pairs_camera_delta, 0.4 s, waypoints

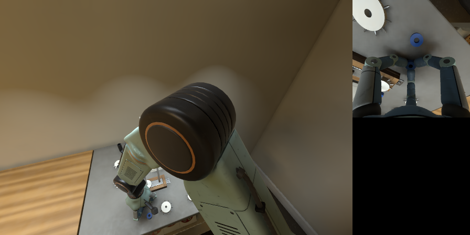R -147 386 589, 1 78 63, -92 25 -30, 16, tips 0 -17 131, 14 7 132, -14 7 131. Base. Camera 1534, 0 -78 -63

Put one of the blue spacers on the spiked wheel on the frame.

position x=-3 y=-61 z=-33 rotation rx=+0.1 ry=+5.6 rz=+4.6 grip=-15 thumb thumb_x=+0 thumb_y=+10 thumb_z=-6 index index_x=-14 index_y=-8 index_z=-11 middle middle_x=+14 middle_y=-8 middle_z=-10 | base forward=+0 left=+0 turn_left=+0.0
